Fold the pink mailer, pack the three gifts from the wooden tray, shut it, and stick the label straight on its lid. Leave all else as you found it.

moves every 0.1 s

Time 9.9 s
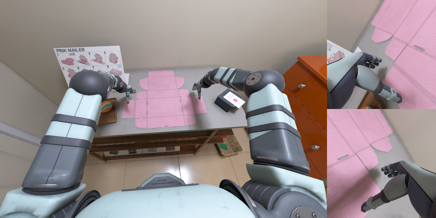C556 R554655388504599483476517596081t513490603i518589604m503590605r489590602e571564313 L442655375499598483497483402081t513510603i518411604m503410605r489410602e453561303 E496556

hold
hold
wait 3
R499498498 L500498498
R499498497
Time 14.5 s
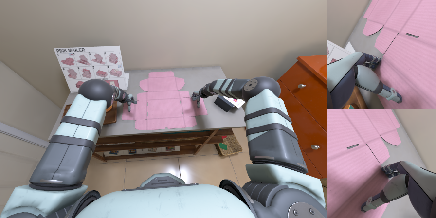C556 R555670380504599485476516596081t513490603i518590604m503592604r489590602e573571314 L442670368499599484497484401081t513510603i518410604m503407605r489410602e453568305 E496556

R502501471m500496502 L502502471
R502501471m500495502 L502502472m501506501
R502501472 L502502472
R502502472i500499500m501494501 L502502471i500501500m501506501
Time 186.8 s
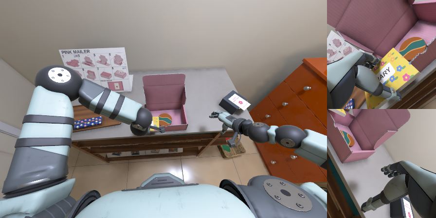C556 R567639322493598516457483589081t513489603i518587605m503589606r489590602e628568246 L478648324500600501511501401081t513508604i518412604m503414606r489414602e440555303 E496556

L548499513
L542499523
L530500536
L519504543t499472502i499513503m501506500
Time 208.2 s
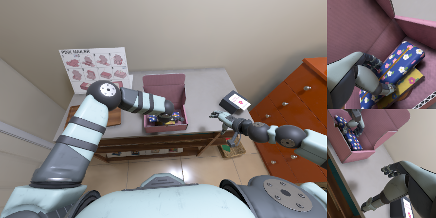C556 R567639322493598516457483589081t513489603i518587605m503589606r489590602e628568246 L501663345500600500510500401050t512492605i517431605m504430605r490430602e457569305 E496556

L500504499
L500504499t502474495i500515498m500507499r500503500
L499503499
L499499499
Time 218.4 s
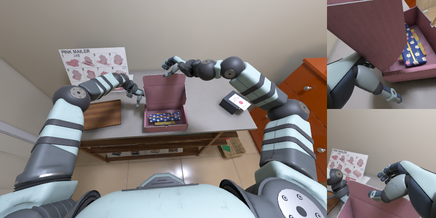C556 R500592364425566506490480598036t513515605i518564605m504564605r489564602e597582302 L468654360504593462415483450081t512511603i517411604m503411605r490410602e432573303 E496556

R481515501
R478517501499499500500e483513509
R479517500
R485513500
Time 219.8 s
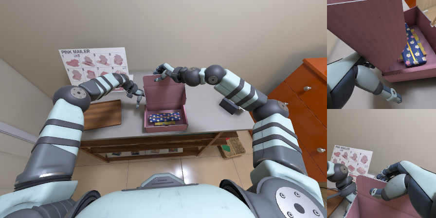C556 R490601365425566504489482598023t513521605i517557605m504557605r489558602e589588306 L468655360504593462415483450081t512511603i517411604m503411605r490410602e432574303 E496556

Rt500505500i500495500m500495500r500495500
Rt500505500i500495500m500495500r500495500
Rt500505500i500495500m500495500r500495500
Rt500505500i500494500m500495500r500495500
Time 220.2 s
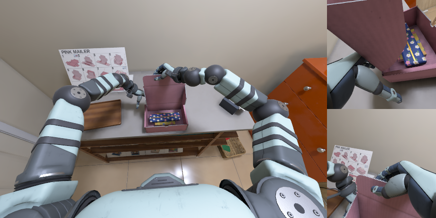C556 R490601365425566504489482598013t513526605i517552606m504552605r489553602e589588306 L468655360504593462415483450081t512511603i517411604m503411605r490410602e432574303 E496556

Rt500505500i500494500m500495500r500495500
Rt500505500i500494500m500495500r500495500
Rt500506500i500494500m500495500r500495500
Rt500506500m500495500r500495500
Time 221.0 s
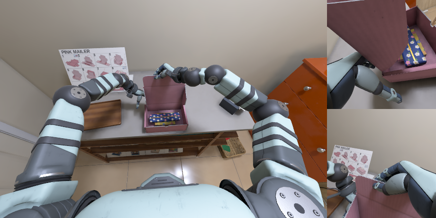C556 R490601365425566504489482598000t514534604i519545606m503544604r489542603e589588306 L468655360504593462415483450081t512511603i517411604m503411605r490410602e432574303 E496556

Rt504532481i497479489r502493496
Rt504531482
hold
Rr501495497
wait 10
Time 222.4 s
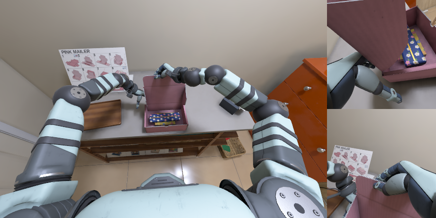C556 R490601365425566504489481598000t513535604i517545606m502543604r490542602e589588306 L468655360504593462415483450081t512511603i517411604m503411605r490410602e432574303 E496556

R500499497502500500500
R500499495506500500500
R500500491510500501500t503531482m502493497
R500501488514501501500
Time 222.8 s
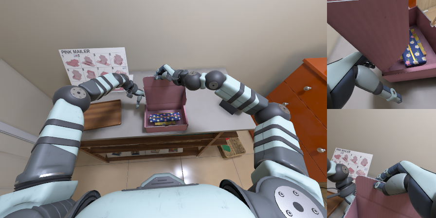C556 R490602363424564511489471595000t513535604i517545606m502543604r490541602e591590304 L468655360504593462415483450081t512511603i517411604m503411605r490410602e432574303 E496556

R501501487516500501500
R501502487517500501500i498478488
R501503486518500502500e507524486
R500504486518500502500
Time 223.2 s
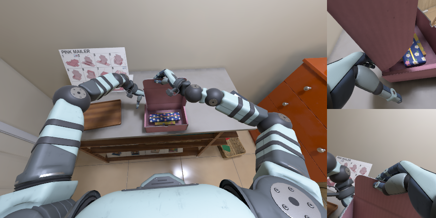C556 R490602358422557526491449585000t514535604i518546606m503543604r490540601e596597299 L468655360504593462415483450081t512511603i517411604m503411605r490410602e432573303 E496556

R500506486518500501500
R500508485518500501500t501529483i497476487m501494497r500497498
R500510485517500501500
R500511486517500501500i497474486r500498499
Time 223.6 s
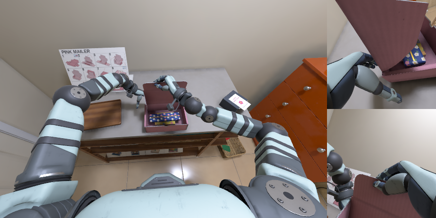C556 R491603354421547539493429570000t515537603i518547606m503543604r490539601e598606294 L468654360504593462415483450081t512511603i517411604m503411605r490410602e432574304 E496556

R500513486518500501500
R500514487518500501500
R500516489517501500500t498527484i497473485m501493497e492523488
R500518491517501500500
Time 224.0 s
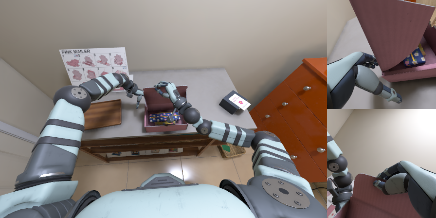C556 R491605349420534548495415552000t516538603i518548607m503543605r490539601e596614290 L468655360504593462415483449081t512511603i517411604m503411605r490410602e433574304 E496556

R500520492517501500500
R500522493517500500500t497524486i497470484m501492496
R500523494517500500500
R500523495517500500500t496524486i497471484m501490494r501495497
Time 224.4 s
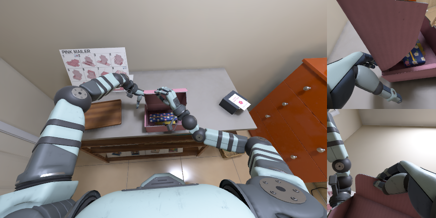C556 R492611346419517556498403525000t515537603i518547606m504545606r489543603e593620287 L468655360504593462415483450081t512511603i517410604m503411605r490410602e433574304 E496556

R500521495516500500500 Li501501500
R500520495516500501500i498475486m500491495r502492496
R500518496515500501500
R501516497513500500500t499528484i498477487 Li500498499
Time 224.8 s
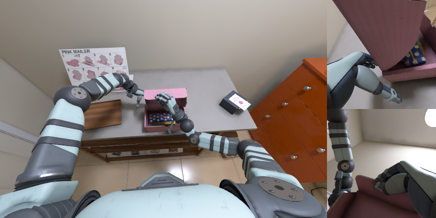C556 R492617344419501559500400502000t513536604i517545605m503545605r489545603e588625285 L469655360504593462415483449081t512511603i518413605m503411605r490410602e433574304 E496556

R501513498510500500500e488510496
R500510499506500500500m502490495 Li500497499
R500506499 Li500496499
hold
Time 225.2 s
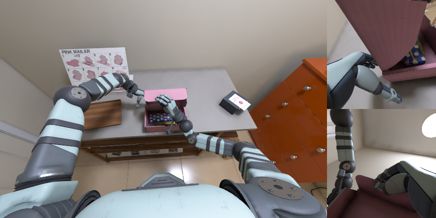C556 R492619343420496559501400493000t513535604i518544605m505545606r489545603e584628284 L468655360504593462415483449081t512511603i517412604m503411605r490410602e433574304 E496556

Ri498478488m499491496
Li501500500
R500503499t499522489i498483492m499494497r501492496 L500497499i500501501
R500504498498499500500t500508497i499494498m501497499r500497499 L501487497500501499500
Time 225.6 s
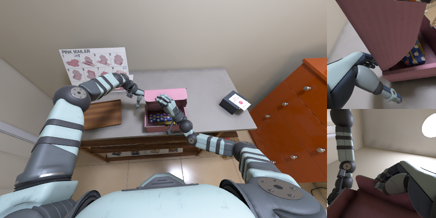C556 R492619343420496559501400494000t513535604i519545606m503546606r489546603e584628284 L468654360504593462415483450081t512511603i518410604m503411605r490410602e433574304 E496556

R500506497t500499500i499500500m502500500r501500500 L501476495500502499500
R500506496497499500500i499501500m502500500r501500500 L501469494499502498500
R500506495m501501499r501500499 L501468494499502498500
R499505495497499499500t500500499i500501499r500500499 L501469494499502498500
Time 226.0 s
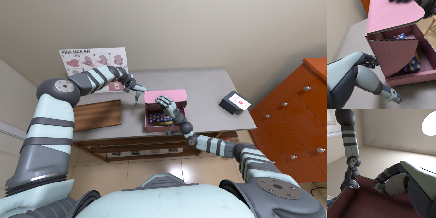C556 R492621342419497559501400496001t513533604i518547606m505548607r489549604e585629283 L469643358505592462414485452081t512511603i517412605m503411605r490410602e429565302 E496556

R499505495t500497500i500502499m501502499r500501499 L501471494500502498500i501498499
R499507494t500492500i500507499m500506499r500506498 L501480495501502498500
R499509492499499500500t500490501i500511499m500510499r500507498 L501490495
R499509492t500488500i500514498m499513498r501510498 L501496495501501500500
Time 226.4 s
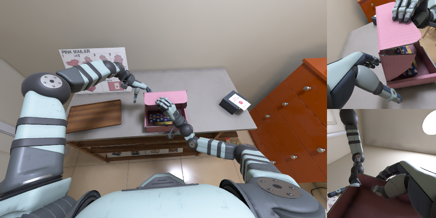C556 R493623339419498559500400497018t513526604i518556605m505557606r489558603e585629282 L469635356506592462412487454081t512511603i518414605m503411605r490410602e427560301 E496556

R500510491498499500500t500488500i499516498m499514498r501509498 L501496494502501500500i500497499
R500511489496500500500i499513499m498512498r501510497 L502497492502502500500
R500513486493501499500i500506500m498508498 L503496489503502499500
R500514485492501499500i500498501m497503499 L503495489503502499500
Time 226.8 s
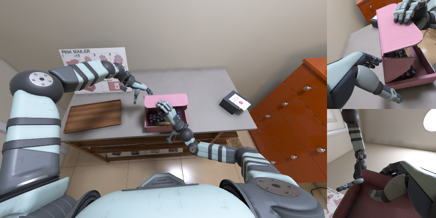C556 R493627336420501560500400502041t513516604i517570604m504571603r490571600e586631279 L470634354505593465411488455081t512511603i518412605m503411605r490410602e424556299 E496556

R500514485491501499500i501494501m498499500r500498500 L503495488504503499500
R500515486491502499500t500499500i500493501m498497501r500495501 L503497487504503500500
R500515486491502499500i500494501m499496501r499494501 L503498486504503500500
R499515487491501499500m500495501r499492501 L503498485503503499500
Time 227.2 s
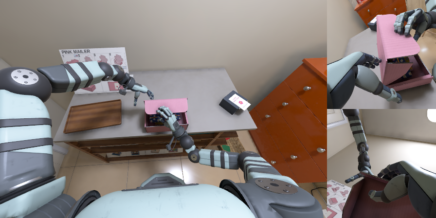C556 R493633331422509562499401513039t513515604i518564605m502570604r490572601e588632275 L472633349505595470409491458081t512511603i517412604m503411605r490410602e421553297 E496556

R499515488490501499500m500495501r499492501 L503499484504503499500
R499516489490502499500i500501500m501495501e502505488 L503502485504502499500
R499516491489502498500m501497501r499491500e502505488 L503504485504503500500
R499516492489501498500r499490500 L503505486505503500500i502499500
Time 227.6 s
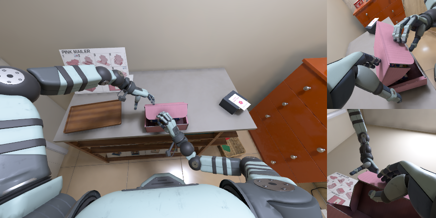C556 R494639326425520562497404528036t513515604i517563605m503564605r490568602e590634271 L473634343504597476408495462081t512511603i516411604m503411605r490410602e417550294 E496556

R499515493490501499500m501499500r499490499 L504505487505503500500e492501496
R499511495493501499500r499491499 L502503492
L501501496
hold
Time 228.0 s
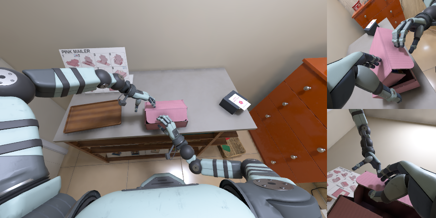C556 R494642324426526562496406535036t513515604i517563605m503564605r489560601e590634269 L474635340504598479407496463081t512511603i518410604m503411605r490410602e415550293 E496556

Rr500498500 L500500499
Li499500500
Rr500500501
Rr500501501
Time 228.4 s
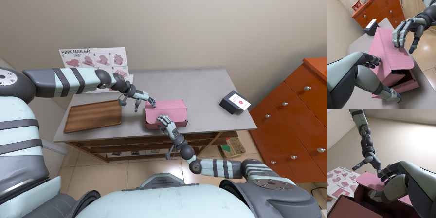C556 R494643324426526562496406535036t513515604i517563605m503564605r489561602e590634269 L474635340504598479407496463081t512511603i518410604m503411605r490410602e415550293 E496556

Rr500501501 L500500500
Rr500501500
Rr500501500
hold
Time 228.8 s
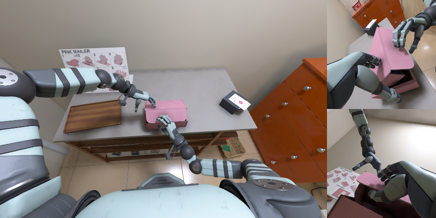C556 R494643324426526562496406535036t513515604i517563605m503564605r490563602e590634269 L474635341504598479407496463081t512511603i517410604m503411605r490410602e415550293 E496556

Rr499501500 Li500501500
R499502500498500500500 L501502498501500500500
R499507500495500500500 L502505497503501500500
R499511500493501499500r500501500 L502508497505502500500
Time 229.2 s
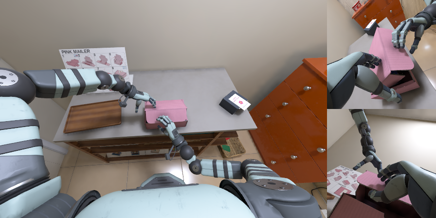C556 R494645324426529560496408539036t513515604i517563605m503564605r489564602e590634268 L475636340504598482407497464081t512511603i517411604m503411605r490410602e415550293 E496556

R499513501492502498500 L502509497505503499500i501500500
R499512500493502499500 L502509496505502499500
R500511498494501499500 L501509495505502500500
R500510497495501499500 L500508494504502500500
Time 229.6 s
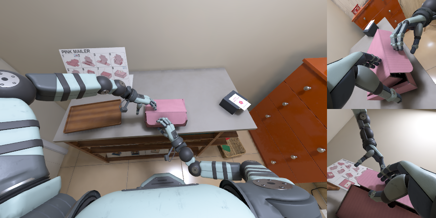C556 R493650324428536559495412547036t513515604i517563605m503564605r490565602e590635267 L475640339504599489406500467081t512511603i518411604m503411605r490410602e414552293 E496556

R501510497496501499500 L500508494504502500500
R501511496496501499500r499499501 L500509494504501500500
R501512495496501499500 L500509494505501501500
R500510495 L501507495504501501500i500502500
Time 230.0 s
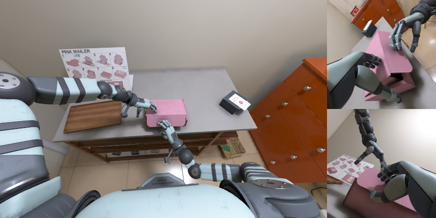C556 R494655322429540558494415552036t513515604i517563605m503564605r490564603e589636266 L475644337503600495405501469081t512511603i518411604m503411605r490410602e413553293 E496556

R500505497499500500500 Li500501501
Li500499500
hold
Rr499499499
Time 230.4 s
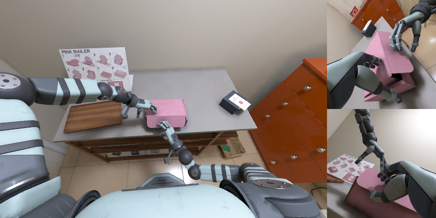C556 R494655322429540558494415552036t513515604i517563605m503564605r489564603e589636265 L475644337503600496405501469081t512511603i518412605m503411605r490410602e413553293 E496556

R500499497 L497498500
R500499494 L491495501
R500498488 L481490503
R500497482 L470484505
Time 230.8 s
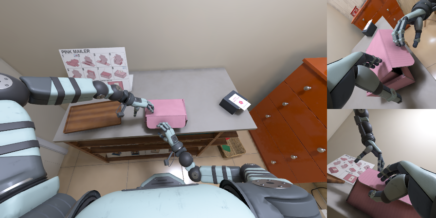C556 R494655318429540558494415552036t513515604i517563605m503564605r489564602e589636264 L470642338503600495405501469081t512511603i518413605m503411605r490410602e411552291 E496556

R501496478e504501487 L464480508499498499500
R501496478r501500500 L464480510496496498500
R500497482 L473486512492493498500
R500498489 L487494512489489497500
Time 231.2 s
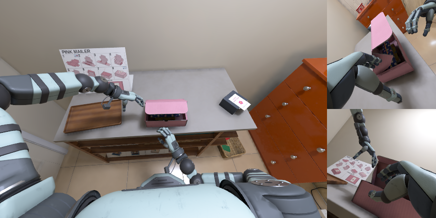C556 R494654311429541558494415552036t513515604i517563605m503564605r489564602e591637260 L458635342506599488408502462081t512511603i518412605m503411605r490410602e405550286 E496556

R501498494 L498500512487487496500
R501499497 L503502511486486495500
L503503510485486495500
R500500498500500500500 L502502510486486496500
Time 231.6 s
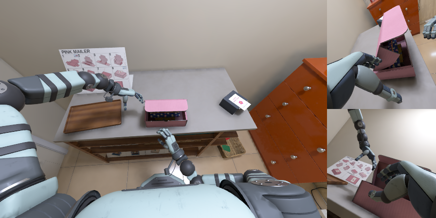C556 R494654310429540558494415552036t513515604i517563605m503564605r489564602e591637259 L458636346518594471417498444081t512511603i518413605m503411605r490410602e406555289 E496556

R500499499 L502502510486486496500
L502502509487486496500
L502503510486486495500
L502503510486486495500
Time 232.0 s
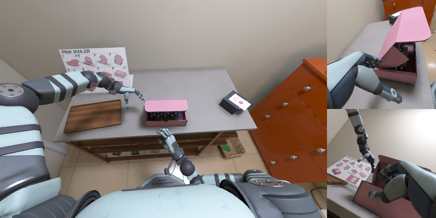C556 R494653310429541558494415553036t513515604i517563605m503564605r490564602e591637259 L459637350529587459428492431081t512511603i518413605m503411605r490410602e408561292 E496556

L502503509486486495500
L501503509487486496500
L501503509487486496500
L502502509487487495500
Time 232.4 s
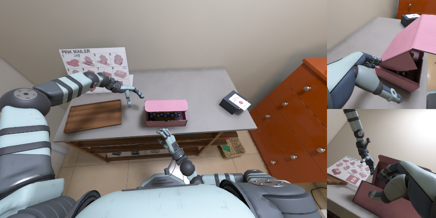C556 R494653310429541558494415553036t513515604i517563605m503564605r490564602e591637259 L460638355546574450444480420081t512511603i518413605m503411605r490410602e410567294 E496556

L502503509486486495500
L501503509486486496500
L501503509486486496500
L502503509486486495500
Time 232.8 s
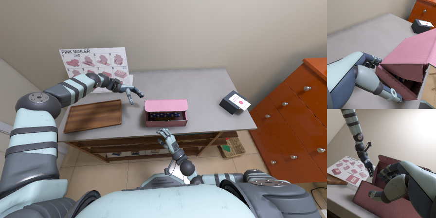C556 R494653310429541558494415553036t513515604i517563605m503564605r490564602e591637259 L461639359561559447459467415081t512511603i518413605m503411605r490410602e413573296 E496556

L502504508486486495500
L502503508486486495500
L502503508486486496500
L502503508486486496500
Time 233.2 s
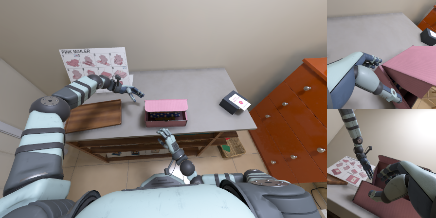C556 R494653310429541558494415553036t513515604i517563605m503564605r490564602e591637259 L462640362573546450471454416081t512511603i518413605m503411605r490410602e416579297 E496556

L501503508487486496500
L501503507486486495500
L502502507486486495500
L502503507486486496500
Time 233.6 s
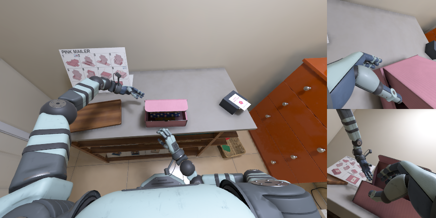C556 R494653310429541558494415553036t513515604i517563605m503564605r490564602e591637259 L462641366585531458484439422081t512511603i518413605m503411605r490410602e418584298 E496556

L502503507486486496500
L502503507486486495500
L503503507487487495500e513511503
L502503507487486496500e513510503
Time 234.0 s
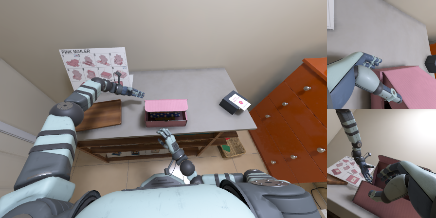C556 R494654310429541558494415553036t513515604i517563605m503564605r489564602e591637259 L464642371595516473494424435081t512511603i518413605m503411605r490410602e421588299 E496556

L503502506486486496500e511508502
L502502506486486496500e508506502
L503502506486487495500e508506501
L503502506486487495500e508506501
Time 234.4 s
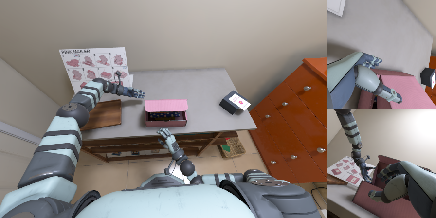C556 R494653310429541558494415553036t513515604i517563605m503564605r490564602e591637259 L465643375599505490500413451081t512511603i518413605m503411605r490410602e424590300 E496556

L510505506488488496500e512507502
L522510506490489497500e520510503
L533513503493493498500
L536512500
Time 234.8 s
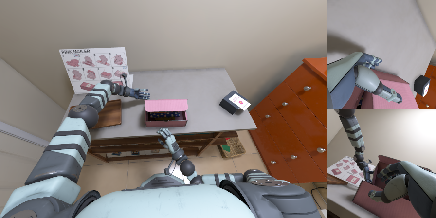C556 R494653310429541558494415553036t513515604i517563605m503564605r490564602e591637259 L474648378600500503501407463081t512511603i518413605m503411605r490410602e431594301 E496556

L530508497499499500500
L520504494
L510501494
L503499496
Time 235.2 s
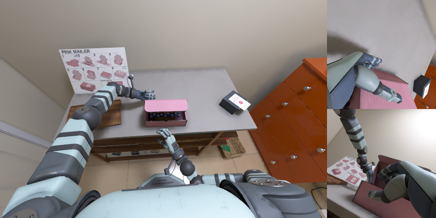C556 R494653310429541558494415553036t513515604i517563605m503564605r490564602e591637259 L481650378600500503502407463081t512511603i518413605m503411605r490410602e433596301 E496556

hold
hold
hold
hold
hold
